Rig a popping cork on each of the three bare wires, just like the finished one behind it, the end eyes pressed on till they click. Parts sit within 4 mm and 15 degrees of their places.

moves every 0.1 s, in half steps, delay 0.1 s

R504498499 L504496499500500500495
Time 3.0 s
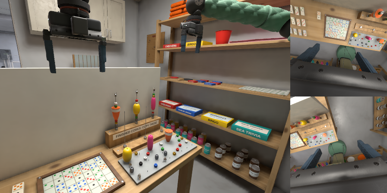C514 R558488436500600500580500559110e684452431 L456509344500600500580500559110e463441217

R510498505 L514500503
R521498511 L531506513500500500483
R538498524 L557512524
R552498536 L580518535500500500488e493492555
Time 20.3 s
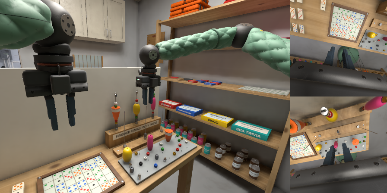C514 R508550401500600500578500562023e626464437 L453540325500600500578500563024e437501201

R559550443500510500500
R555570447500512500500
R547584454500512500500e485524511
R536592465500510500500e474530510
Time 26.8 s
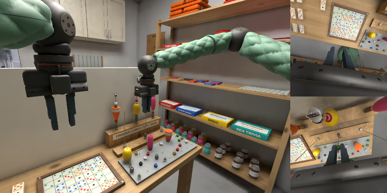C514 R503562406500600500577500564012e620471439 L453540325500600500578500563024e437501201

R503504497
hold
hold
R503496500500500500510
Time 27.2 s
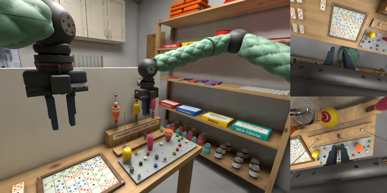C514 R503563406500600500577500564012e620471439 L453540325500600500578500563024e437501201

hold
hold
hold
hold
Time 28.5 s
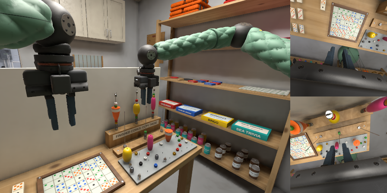C514 R502548403500600500577500564022e620464435 L453540325500600500578500563024e437501201

R469518412500488500500e427506477
R470538414500488500500e425518479
R475566422500486500500e424534485
R482582441499486501500e430544491
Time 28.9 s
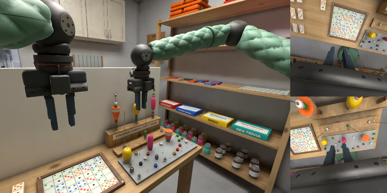C514 R495554386500600500571499570022e607465431 L452540325500600500578500563024e437501201

R488598460499488501500e438554500
R494602476499492501500e447558505
R501598489500494500500
R502584496
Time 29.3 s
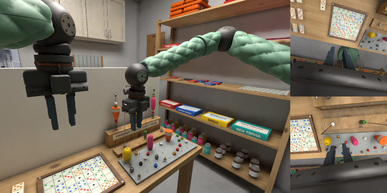C514 R492576378501600500565500576022e598474431 L453540325500600500578500563024e437501201

R503564500
R503548500e477532502
R503532500
R501520499
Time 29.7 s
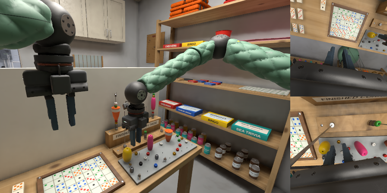C514 R492587378500600500565500576022e595480432 L453540325500600500578500563024e437501201

R503510500
hold
hold
hold
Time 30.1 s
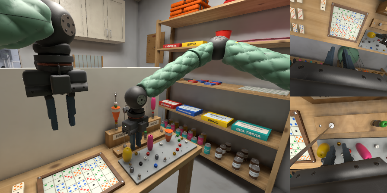C514 R492590378500600500565500576022e594481432 L453540325500600500578500563024e437501201

R503510500
R503524500
R503534500
R503530500
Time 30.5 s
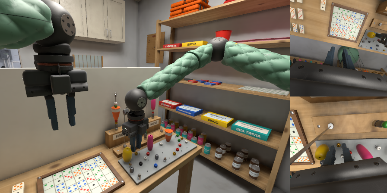C514 R492594378500600500565500576022e593484432 L453540325500600500578500563024e437501201

R501522499
R501514499
R503506500
hold
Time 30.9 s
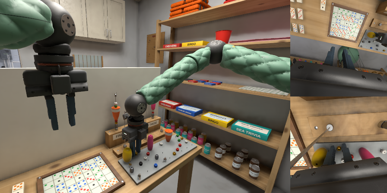C514 R492598378500600500565500576022e592486433 L453540325500600500578500563024e437501201

R504498499
R503498497500500500478e490504495
hold
hold
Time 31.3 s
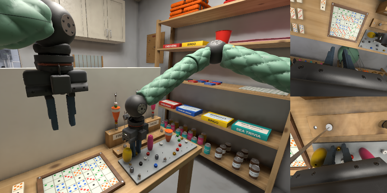C514 R492598378500600500565500576012e592485432 L453540325500600500578500563024e437501201

hold
hold
R503496500
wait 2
R503482500
R503464500
R503440503501502501500
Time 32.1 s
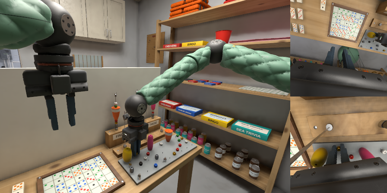C514 R492596378500600500565500576012e593484432 L453540325500600500578500563024e437501201

R506426503500506500500e513472496
R505406509500508500500e521462497
R508394515500508500500e529456496
R512392525500508500500e535462500
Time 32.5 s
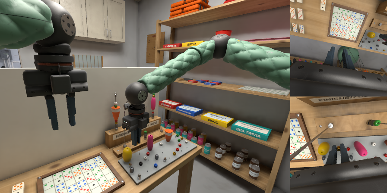C514 R493580380500600500568500573012e599475432 L453540325500600500578500563024e437501201

R514392533500510500500e538464500
R518396543500510500500e544468503
R520402552500510500500e545470505
R524412562500510500500e546478509
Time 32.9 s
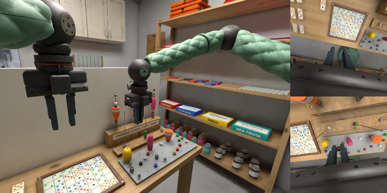C514 R496559387500600500572500569012e610466432 L453540325500600500578500563024e437501201

R528422566500510500500e545486511
R527440568500508500500e539494510
R525460561500506500500e529502511
R519484548e515510511
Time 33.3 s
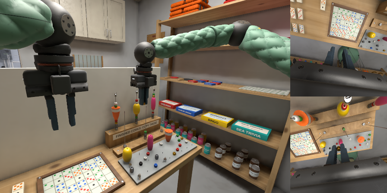C514 R500546400500600500577500564012e621462435 L453540325500600500578500563024e437501201

R514500536
R509512519
R505512506
R504508499
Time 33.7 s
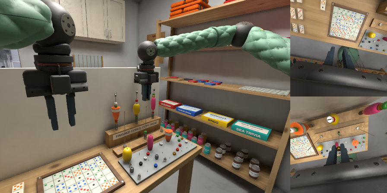C514 R502546407500600500577500564012e623464436 L453540325500600500578500563024e437501201

hold
hold
R503496500
R503498500
R503510500
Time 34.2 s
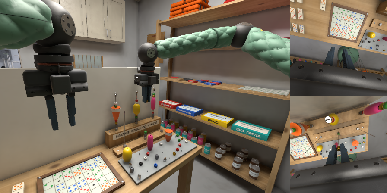C514 R503547407500600500577500564012e623464436 L453540325500600500578500563024e437501201

R501520499
R501522499
R503518500
R503518500e483512502
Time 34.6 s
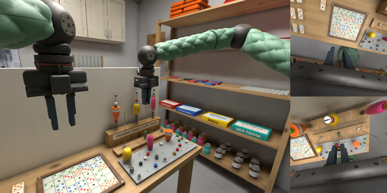C514 R502551407500600500577500564012e622467437 L453540325500600500578500563024e437501201

R503522500
R503532497
R504542499
R503542500
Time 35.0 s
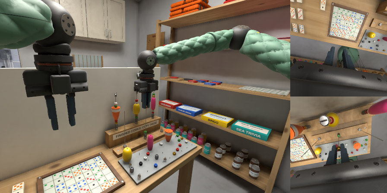C514 R502557407500600500577500564012e621469438 L453540325500600500578500563024e437501201

R503534500e479522503
R503518500
hold
hold
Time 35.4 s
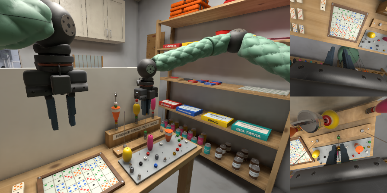C514 R502564407500600500577500564012e620471439 L453540325500600500578500563024e437501201

hold
R501496499500500500510
hold
hold
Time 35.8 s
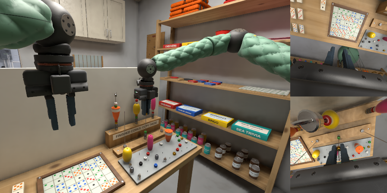C514 R502563407500600500577500564022e620471439 L453540325500600500578500563024e437501201

R504498499
hold
hold
hold
R503476500
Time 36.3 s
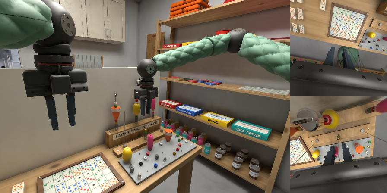C514 R502563407500600500577500564022e620471439 L453540325500600500578500563024e437501201

R503454500
R503434500e500482492
R503430497500500500527e498478489
R498436489e491480487
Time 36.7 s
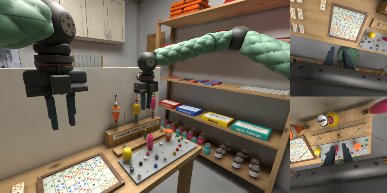C514 R502553407500600500577500564022e622466437 L453540325500600500578500563024e437501201

R490450474e478486485
R478470449e457490480
R468482426e440492473
R460504409e425498468
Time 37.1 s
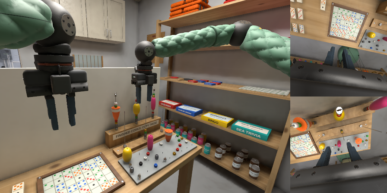C514 R498546398500600500577500564049e617462433 L453540325500600500578500563024e437501201

R458522400e415506466
R461544406e412516469
R464560416e413526473
R471576429e418538478
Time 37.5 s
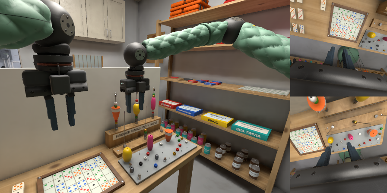C514 R489554379501600500577499564049e601462426 L452540325500600500578500563024e437501201

R476586441e424546482
R485586460e438546489
R491578473
R498564486
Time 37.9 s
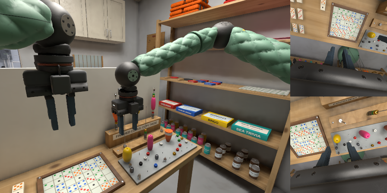C514 R485571369501600500577499564049e590469423 L453540325500600500578500563024e437501202

R500548494
R503532497
R503522497
R501510499
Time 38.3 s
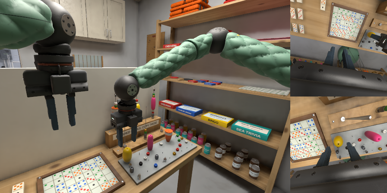C514 R485580369500600500577500564049e587474424 L453540325500600500578500563024e437501201

hold
R503496500
hold
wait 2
R503512497e485512495
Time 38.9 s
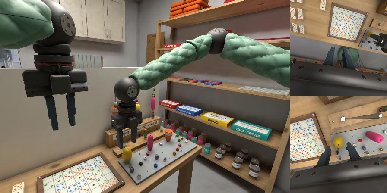C514 R485580369500600500577500564049e587474424 L453540325500600500578500563024e437501201

R503528497
R503538497
R503540500
R503538500
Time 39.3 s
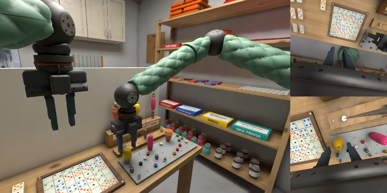C514 R485588368500600500577500564049e585478424 L453540325500600500578500563024e437501201

R503532500
R503524500e482522498
R503516500
hold
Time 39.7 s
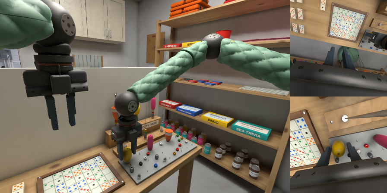C514 R485594368500600500577500564049e583480424 L453540325500600500578500563024e437501201

hold
hold
R503498500500500500497
hold
hold
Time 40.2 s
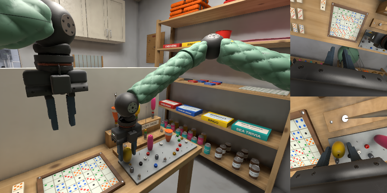C514 R485594368500600500577500564046e583480424 L453540325500600500578500563024e437501201

R501496499500500500497
hold
R501496499501500501497
R503498500
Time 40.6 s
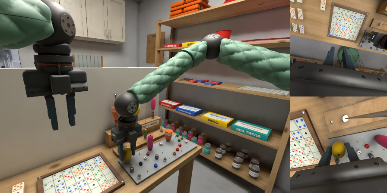C514 R484594368500600500577500564040e583480424 L453540325500600500578500563024e437501201

R504498499500500500497
hold
R503496500499500501497
hold
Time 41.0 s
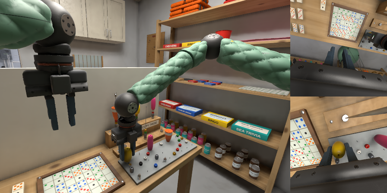C514 R485594368500600500577500564037e583480424 L453540325500600500578500563024e437501201

hold
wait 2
R501484499
R503466500
R504444502
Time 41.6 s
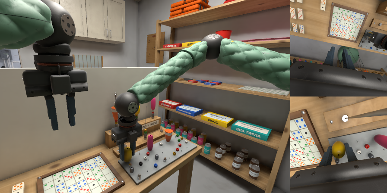C514 R485591368500600500577500564037e584479424 L453540325500600500578500563024e437501201

R506426503e512474495
R508408509e520464495
R511396517e530462500
R516394529e538468506
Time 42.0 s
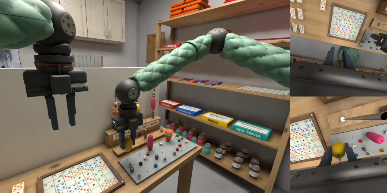C514 R485577370500600500577500564037e590470424 L453540325500600500578500563024e437501201

R521396538e543470509
R525400548e546474512
R529408555e548478514
R532412562
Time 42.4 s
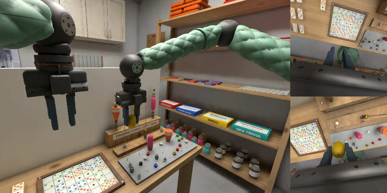C514 R489556378500600500577500564037e603462427 L453540325500600500578500563024e437501201

R535420568
R539430575
R540440577e549496518
R538456571e540498515
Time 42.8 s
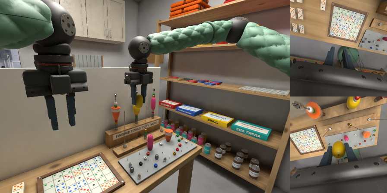C514 R496541393499600500577501564037e617460431 L453540325500600500578500563024e437501201

R532470562
R527486551
R519500539
R510510520501500499500
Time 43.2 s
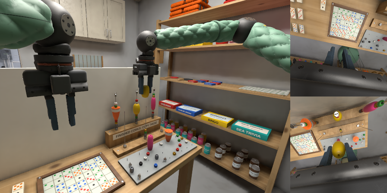C514 R502536405500600500577501564037e625460434 L453540325500600500578500563024e437501201

R507512507
R504508499
hold
hold
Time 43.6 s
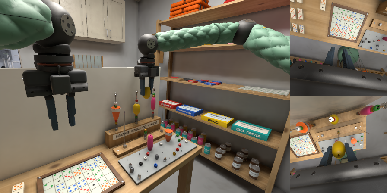C514 R503539407500600500577500564037e625461435 L453540325500600500578500563024e437501201

hold
R503514497
R503530497e481516503
R503540497
R503534500
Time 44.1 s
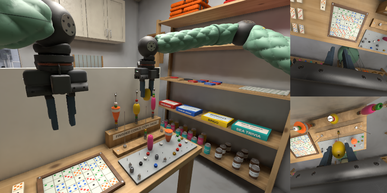C514 R503543406500600500577500564037e624463435 L453540325500600500578500563024e437501201

R503526500
R503520500
R504524499
R504536499
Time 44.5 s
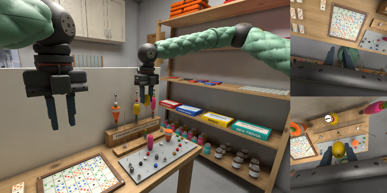C514 R503549406500600500577500564037e623465437 L453540325500600500578500563024e437501201

R503548500e477526507
R503554500e476526506
R501550499
R504542499
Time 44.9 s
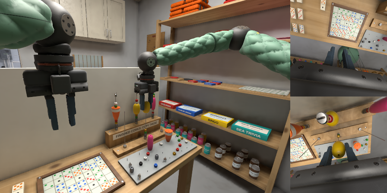C514 R503559406500600500577500564037e621469438 L453540325500600500578500563024e437501201

R503522500
hold
hold
hold
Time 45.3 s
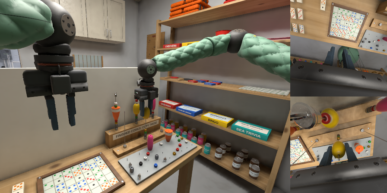C514 R503564406500600500577500564037e620471439 L453540325500600500578500563024e437501201

hold
R501496499500500500512
hold
hold
hold
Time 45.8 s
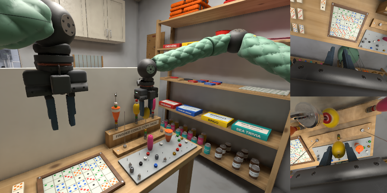C514 R503564406500600500577500564049e620471439 L453540325500600500578500563024e437501201

hold
hold
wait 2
R503478500
R503456500
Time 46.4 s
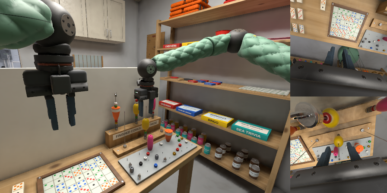C514 R503563406500600500577500564049e620471439 L453540325500600500578500563024e437501201

R504432499e502478490
R507424499500500500497e505474487
R514434498e509480492
R526456498500500500497e516490499
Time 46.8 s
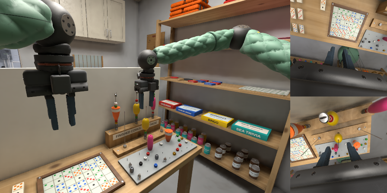C514 R503550406500600500577500564046e624465437 L453540325500600500578500563024e437501201

R550480498e534496507
R571500495500500500497e549500512
R592522494e564510520
R601538492500500500497e568514522
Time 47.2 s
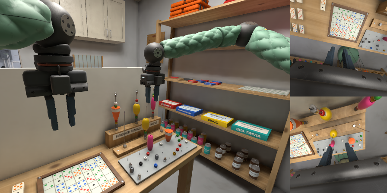C514 R514548405500600500577500564040e635463439 L453540325500600500578500563024e437501201

R601550492e567522523
R598560492500500500497e561528523
R594566493e557534524
R591572493499500499497e553536522
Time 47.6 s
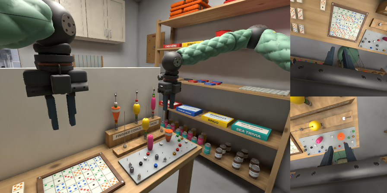C514 R534559404500600501577500564034e650467443 L453540325500600500578500563024e437501201

R582578493e543540520
R573580493500500500497e532542520
R560578494e520542519
R544570498500500500497e508538517
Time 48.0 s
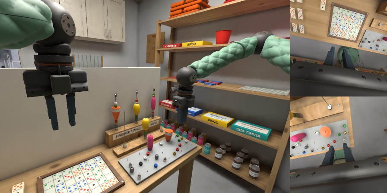C514 R549575403500600500577500564028e659474446 L453540325500600500578500563024e437501201

R527560500e497534514
R517548498500500500497e488528511
R509532498
R504518499
